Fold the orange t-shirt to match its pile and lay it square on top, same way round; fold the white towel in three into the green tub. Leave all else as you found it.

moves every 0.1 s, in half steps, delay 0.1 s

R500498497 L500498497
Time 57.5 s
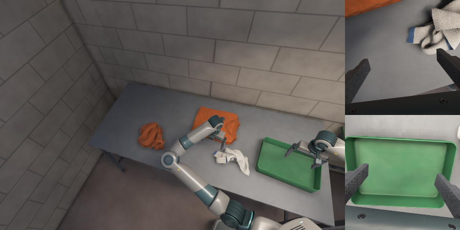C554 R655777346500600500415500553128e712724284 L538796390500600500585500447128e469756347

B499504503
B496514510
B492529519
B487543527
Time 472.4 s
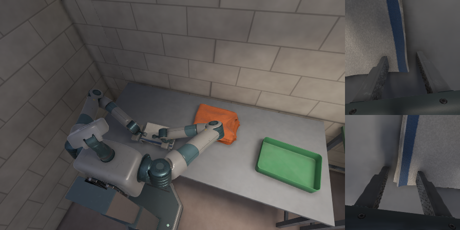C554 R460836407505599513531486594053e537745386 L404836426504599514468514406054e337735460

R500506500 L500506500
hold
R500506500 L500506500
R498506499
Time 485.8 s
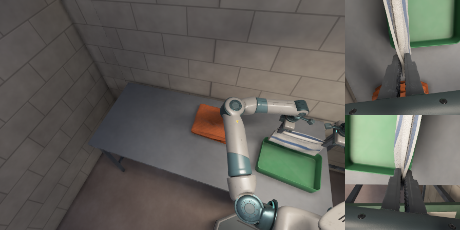C554 R694767366504600508543491590008e742700292 L640767391504600509457510410008e553689381

R500498497
R500502497 L500502497
R502508494503500500500 L501508496503500500500
R504520491504502498500 L506520492504500498500
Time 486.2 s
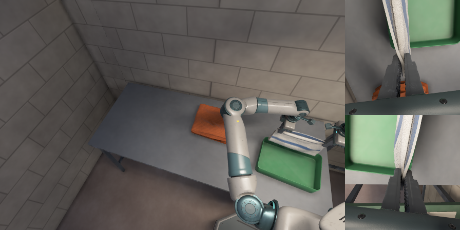C554 R694767366504600508543491590008e743700291 L640767391504600509457510410008e553689381

R508530486508502496500 L510532490508502496500
R508542481509502494500 L513544485509502494500
R509552480512502494500 L514554483512502494500
R508558479512502494500 L514560480512502494500
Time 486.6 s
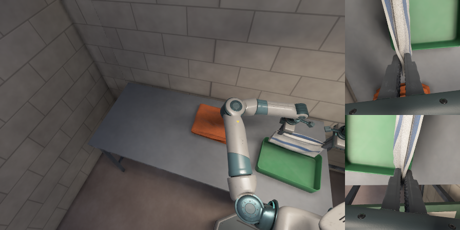C554 R695773363506599513543486589008e745703289 L642773389506599513457515411008e554692382

R506560477513502495500 L511562481513502495500
R504560476513502495500 L508562479515502493500e511528505
R502560477515502493500 L504562481515502493500e511530505
R498558479516502492500 L501558481516502492500e507528505
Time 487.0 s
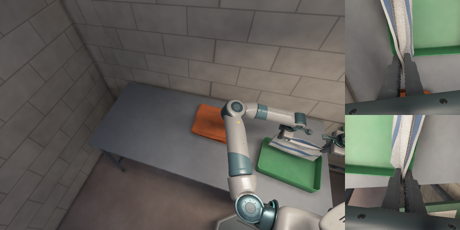C554 R696782361509598519543479588008e748708286 L643782387509598519457521412008e555696383

R497558480519502491500 L497558483516502492500
R493558483520502489500 L494558484520502489500
R493556483521500491497 L493556483520500489497
R490554483522500489500 L491554481522500489500
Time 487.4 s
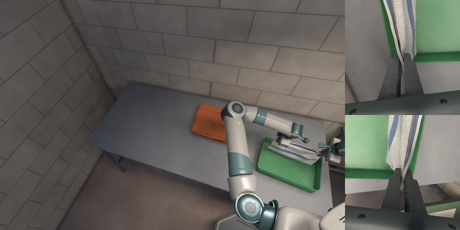C554 R696791358514595527543469585008e750714284 L643791385513595528457531415007e555701384

R490552483522500489500 L489554480522500489500
R488552479521500491500e498544499 L489552478521500488500
R486552475519500491500 L488552475520502489500
R483552471515500493500 L486552471516500492500
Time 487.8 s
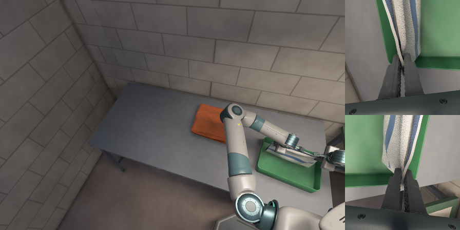C554 R695799356519591538541458581008e750721283 L642799382519590538459543419007e555708384

R481552467511500495500 L484552467
R481552465508500496500 L482552463508500496500e510548502
R479552461507500497500 L479552461
R480554459504500498500 L477554459
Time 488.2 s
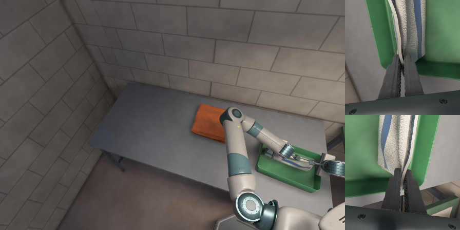C554 R692808350522587543539451578008e750728283 L639809377522587544461549422007e557716385

R478558458499500502500 L477556459497500500500
R480560459493500503500 L480560459493500503500
R480562459489500505500 L480562459488500506500
R480562462485500507500e494526501 L482562463487500508500
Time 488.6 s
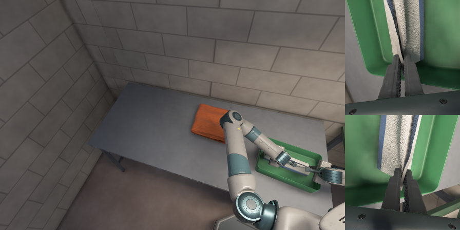C554 R689818344521589542540453579008e749735282 L636818371521588542460547421007e557723385

R483558466484500508500e493526500 L483560466484500508500
R485554470481500509500e493518503 L485556470483500507500
R487552474481500509500e496520499 L485552472481500509500
R489546478480500511500e493514503 L487546476480500511500
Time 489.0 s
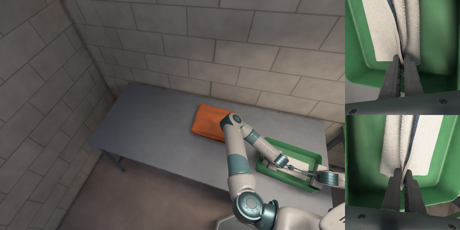C554 R687826340518592535542461582008e748738282 L634826367517592535459539418007e558728384

R491540481481500509500 L491538481481500509500
R493530485484500508500 L493530485483500507500
R495522489487500508500 L495522489487500505500
R496514492491500506500 L495514494489500505500
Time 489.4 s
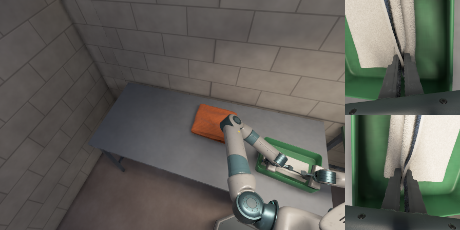C554 R685832338513596525543472586008e747740282 L633832364513596526457529414007e558729384

hold
L497506498
hold
hold
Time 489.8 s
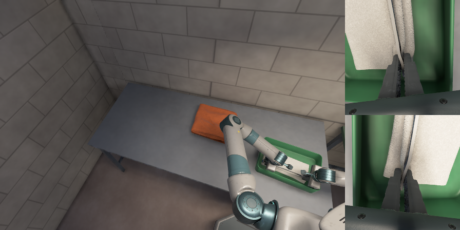C554 R685833337511597524544474586008e748740282 L633833364512596523457526414007e558729384

hold
R500492500 L498498499500500500500
R502484501 L498488499e504488501
R501468506501500498500 L500474503503500500500e503478502
R503456510502500497500 L503460507
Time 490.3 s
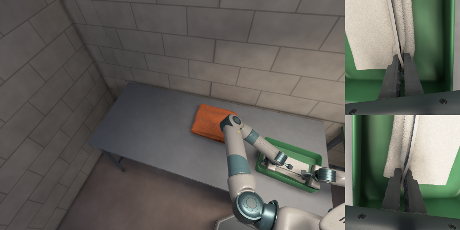C554 R685832337511597523544474586008e748739282 L633832364512596524457527414007e558728384

R506442516 L505446513503502500500
R508432520502500497500 L506434519503502500500
R510428527 L510430524503500500500
R514428529501500498500 L512428528
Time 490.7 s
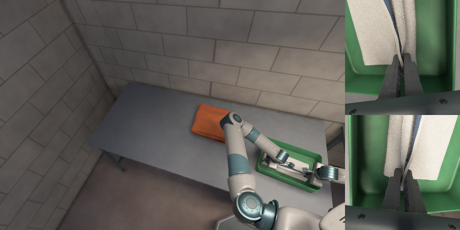C554 R687823340513596525543472586008e748734283 L634823367513596525456528415007e557722385

R517428534e505446506 L517430534
R520430538 L521430539
R522434542 L522434542e497446500
R522436545497500500500 L522436545
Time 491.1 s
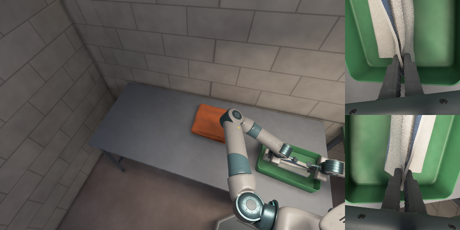C554 R690812346513596525543471586008e749726284 L637813372512596526457529414007e557714385

R523440548 L523438548497500500500
R523442550496500502500 L524442549496500502500
R526448553495500504500 L528446554495500504500
R529450557495500504500 L530452555493500503500
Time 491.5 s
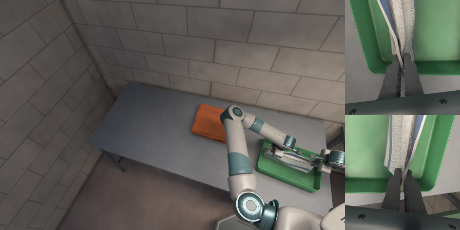C554 R693805353513596524543473586008e749719285 L640805379512596525457527414007e557707384

R530462558492500504500 L530462558492500504500
R530472558492500504500 L529472560492500504500
R529482557489500505500 L529482557489500505500
R525490552489500505500 L526490550489500505500
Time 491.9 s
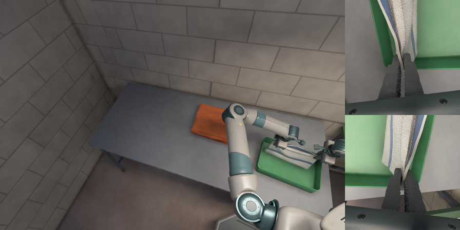C554 R697799362511597520544477587008e747716288 L645799388510597521456523413007e559705384

R520494541492500504500 L520494541
R515496530493500503500 L515496530493500503500
R509496519496500502500 L509496519
hold
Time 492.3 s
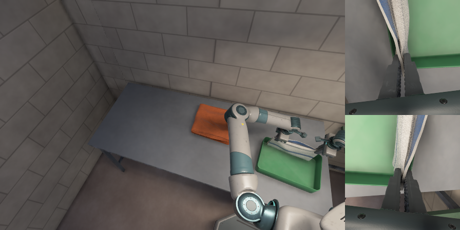C554 R701798369508598516544482588008e745716291 L648799395508598516456518412007e562706384

hold
hold
hold
hold
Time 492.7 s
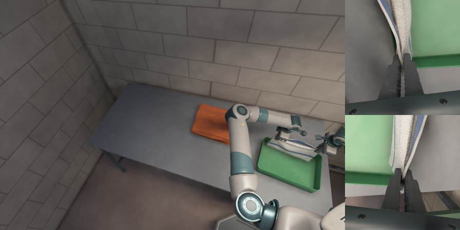C554 R701798370508599515544483588008e744716291 L649799395508599515456517412007e562706384

hold
hold
hold
hold
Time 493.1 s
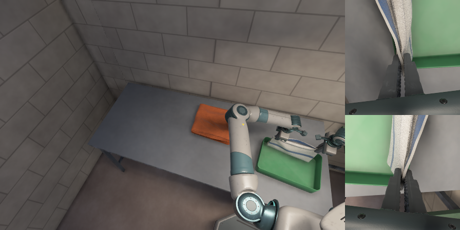C554 R701798370508599515544483588008e745716291 L649799396508599515456517412007e562706384

hold
hold
hold
hold
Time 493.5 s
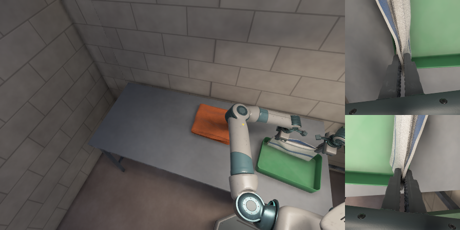C554 R701798370508599515544483588008e745716291 L649799396508599515456517412007e562706384

hold
hold
hold
hold
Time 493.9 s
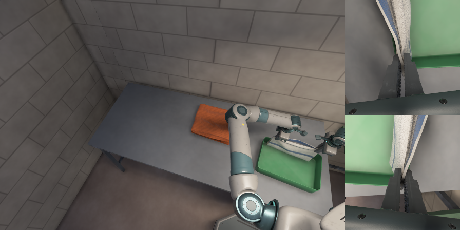C554 R701798370508599515544483588008e745716291 L649799396508599515456517412007e562706384

hold
hold
R498502499 L498500499
R498506499503500500500 L500504500503500500500
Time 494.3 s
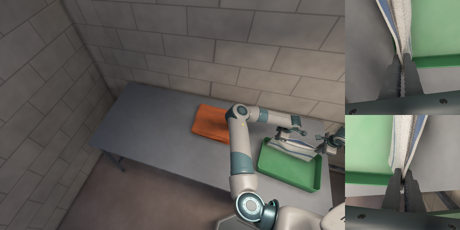C554 R701798370508599515544483588008e745716291 L649799396508599515456517412007e562706384

R500510497507500497500 L500508500507500497500
R498514496511500495500 L498512499511500495500
R497516493513500495500 L498512496513500492500
R495514489515500493500 L496512492516502492500
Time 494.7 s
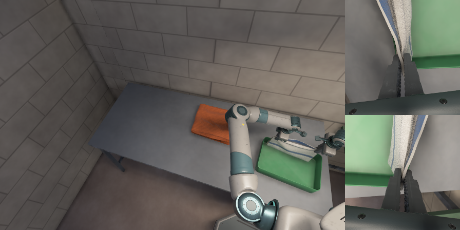C554 R701800369510598519544478587008e745718290 L649801396509598520456522413007e562707384

R493512483516500492500 L492512484516502492500
R487510476519500491500 L487510476517500490500
R485510470519500491500 L485510470517500490500
R481508465519500491500 L483508466517500490500
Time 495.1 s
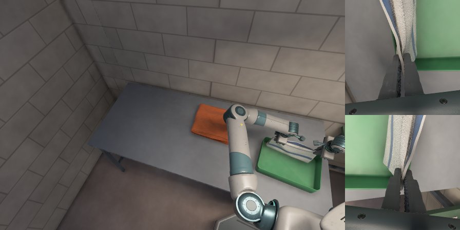C554 R700802367514595527543470585008e747719287 L648802394514595527457530415007e559708384

R480510462517500493500 L482512460516500492500
R479514461515500493500 L480514459515500493500
R478518458513500495500 L478518458513500495500
R478520455512500494500 L477520457513500495500e500520500
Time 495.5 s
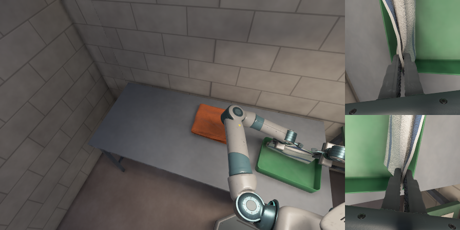C554 R697804362517592535541461582008e749722285 L645804388518592535458539418007e557710385

R476524454512500494500e503526492 L476522454512500494500
R476524454512500494500e498530496 L476524454512500494500
R476526454e497526498 L476526454
R475530456e497530498 L476530454
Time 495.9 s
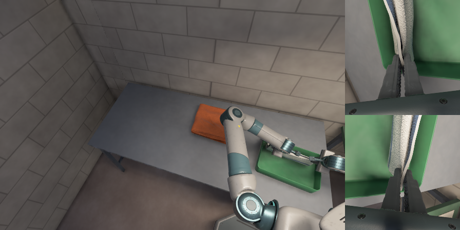C554 R694808355520589540540455580008e749726283 L642808382520589540460545420007e556714385

R477532457e497530498 L478532455
R478532458e497528498 L478534458
R478536458 L478536458
R480536459 L480536459
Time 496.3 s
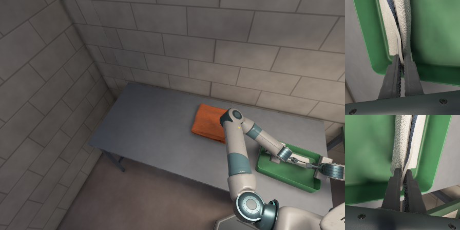C554 R691813349521589542540454579008e749731283 L638813375521589542460546421007e557718385

R480540459497500500500 L480540459499500502500
R478542458496500502500 L479542461496500502500
R479544461492500504500 L479546461492500504500
R479546461489500505500 L479546461488500506500
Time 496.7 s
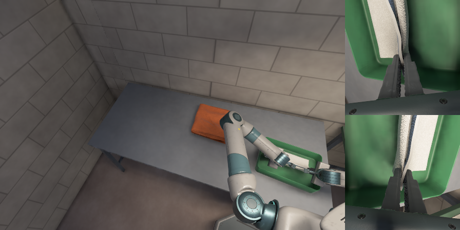C554 R688819343520589540540455580008e748736282 L635819370520589541460545421007e557724384

R481546465485500507500 L482546463485500507500
R483544469485500507500 L483544469485500507500
R487540474484500508500 L487540474484500508500
R491536479484500508500 L489536478483500507500
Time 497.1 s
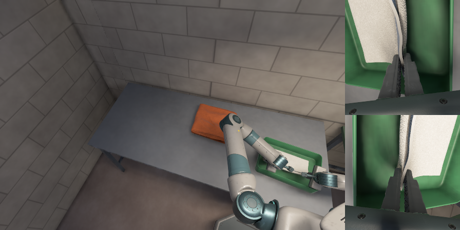C554 R685827337517593533542463583007e747740282 L632827364516593533458537417007e557728384

R491530481484500508500 L491530481483500507500
R493524485484500508500 L495524487485500507500
R495516489488500506500e497498505 L494516491488500506500
R496512492489500505500e498494506 L496512492491500506500
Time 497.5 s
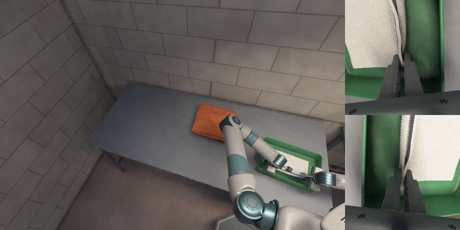C554 R684831335513596526543470585007e747741282 L632831362513596526457530415007e558730384

R498506496
hold
hold
hold
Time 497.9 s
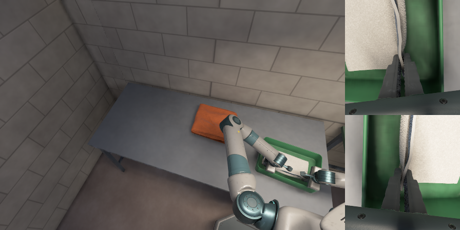C554 R684833335512597523543474586007e747740282 L631833362511596524456526414007e558730384

hold
hold
R496500495492500504508 L496500495490500503508
R496500492484500508516 L496500492483500507516
R495500489478500511500 L494500491476500510500
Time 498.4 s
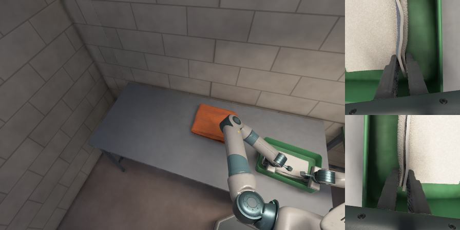C554 R683833334510598519544479587024e747740283 L631833361509598519456521413023e558729384

R494498488475502514508 L494500488475500512508
R493498485474500513500 L493498485474500513500
R492496484474500513510 L494496484474500513511
R493494483474500513500 L493494483474500513500e512486501
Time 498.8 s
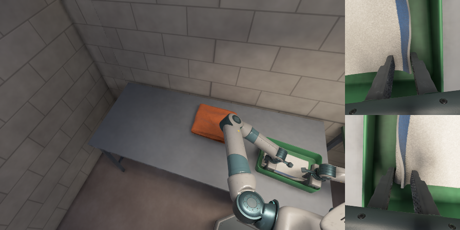C554 R683833333504600507545492589041e747738283 L630833359504600507455508411042e558727384

R491494481475500514500 L491494481474500513500
R492494487480500511500 L493494485
L495496489488500506500
hold
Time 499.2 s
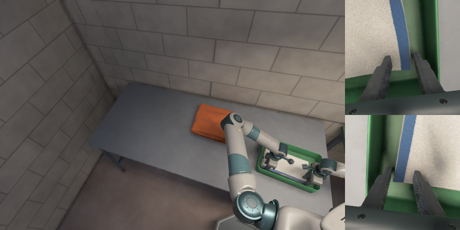C554 R682832331497600495545505589041e747737284 L629832357498600496455495411042e559726384

hold
hold
hold
R500490497 L498492499
R500480497 L498482499
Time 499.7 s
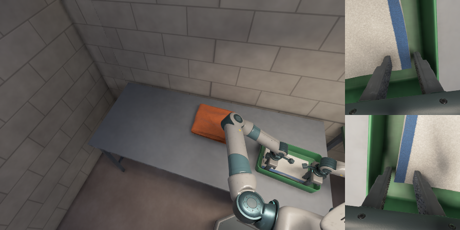C554 R682832331497600495545506589041e746737285 L629832357497600495455494411042e559726384

R500464497 L498466499
R500450497 L498450499
R500436497 L498434499
R498424499 L500424497
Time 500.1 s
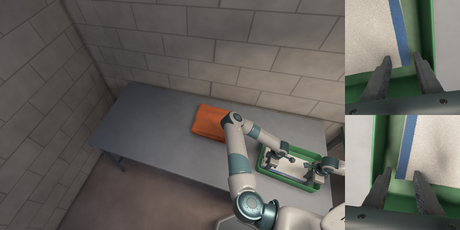C554 R682825330497600495545506589041e748733284 L629825357498600495455494411042e558722384

R498416499501500498500 L500416500
R500412500 L500414500501500498500
R500412500504500498500 L499412502504500498500
R502412504504500498500 L500412503
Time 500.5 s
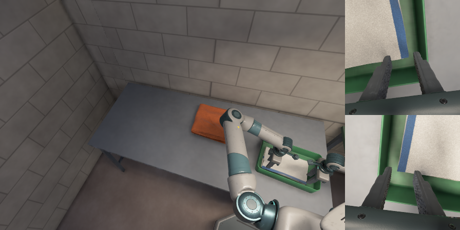C554 R682813331498600496545505589041e749726284 L629814358498600496455495411042e556714385

R501412506504500498500 L501412506504500498500
R503414507504500498500 L501412508504500498500e489442495
R501418508504500498500e504450501 L501418508504500498500
R503428507504500498500e500454500 L501428508504500498500
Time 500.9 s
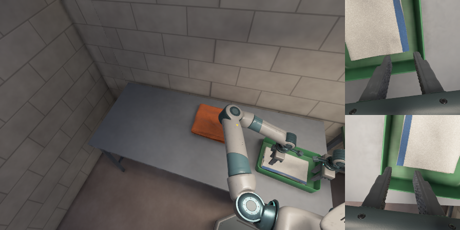C554 R682799332499600499545502589041e750719283 L630799359500600498455498411042e553705384

R503440507 L501442506
R501456506 L502456504503500500500
R500474503501500498500 L500472503
hold
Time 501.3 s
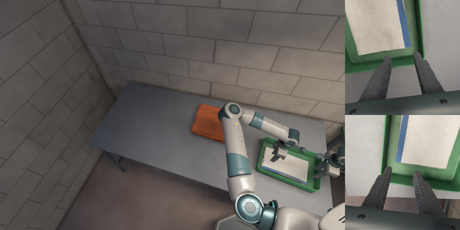C554 R683793333500600500545500589041e750714283 L630793360500600500455500411042e552700384

hold
R498496499
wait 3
B499500500
B492500500
